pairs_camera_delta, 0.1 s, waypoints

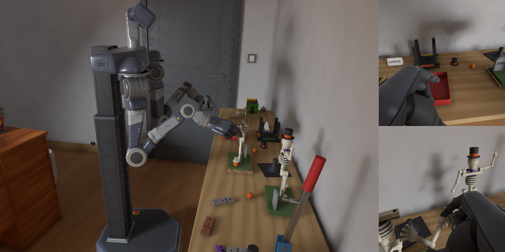R 204 40 1178, 62 56 56, 66 2 -75, 40, tips 15 8 124, 15 81 125, 6 45 63, -10 43 56, -22 42 51. L 116 -78 1626, 14 95 -27, -99 15 3, 72, tips 15 12 123, 15 -105 124, 6 -44 74, -10 -40 66, -22 -39 59. Base. Camera 648, 1 -94 -35

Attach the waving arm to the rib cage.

R: position x=+1 y=+0 z=+2 rotation rx=-0.1 ry=-0.4 rz=+0.3 grip=-15 thumb thumb_x=+1 thumb_y=+10 thumb_z=+0 index index_x=+1 index_y=-10 index_z=+0 middle middle_x=+0 middle_y=+0 middle_z=+0 ring ring_x=+0 ring_y=+0 ring_z=+0 little little_x=+1 little_y=-1 little_z=+1 | L: position x=+1 y=+0 z=+2 rotation rx=-0.1 ry=+0.0 rz=+0.0 grip=-1 thumb thumb_x=+0 thumb_y=+0 thumb_z=+0 index index_x=+0 index_y=+1 index_z=+0 middle middle_x=+0 middle_y=+0 middle_z=-1 ring ring_x=-1 ring_y=+0 ring_z=+0 little little_x=+0 little_y=+0 little_z=-1 | base forward=+6 left=+90 turn_left=-8.3
